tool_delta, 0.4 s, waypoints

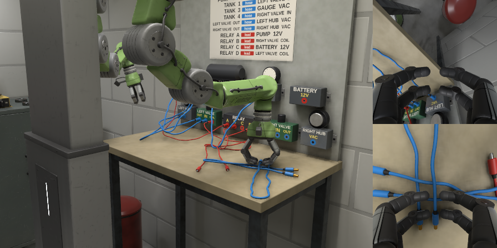R 248 385 1122, -2 99 -10, -96 1 29, 15, tips 19 -16 131, 18 15 131, -18 16 131, -18 -16 130. L -219 262 1675, 29 96 2, -6 0 100, 14, tips 19 15 130, 18 -15 130, -18 -15 130, -18 15 130. Base. Camera 395, 0 21 98, 100 0 0

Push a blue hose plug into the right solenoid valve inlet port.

R500501507500500500499t500500500i500500500m500499500r500500501 L501499499500500500499t500500500i500500500m500500500r500500500 B500500500
